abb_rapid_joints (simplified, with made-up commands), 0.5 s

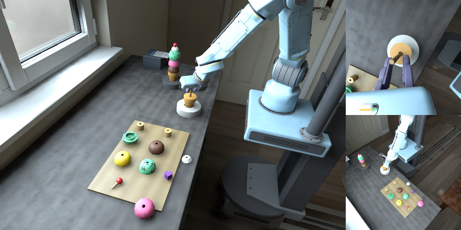R joints -66 31 -38 128 -34 32 -78, 431 147 880, 29 -41 -87, -82 -57 0, 23. Torso joints 460. Camera 302 1021 1398, 19 -78 -60, -96 -28 6
MoveAbsJ [-66.2,30.8,-38.4,128.2,-33.5,31.9,-78.3], v10, fine, tool0;
g_MoveTo 22.7;
Set_torso [459.7];

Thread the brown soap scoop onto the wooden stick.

MoveAbsJ [-66.7,28.9,-32.1,125.0,-40.9,24.6,-88.0], v200, fine, tool0;
g_MoveTo 42.8;
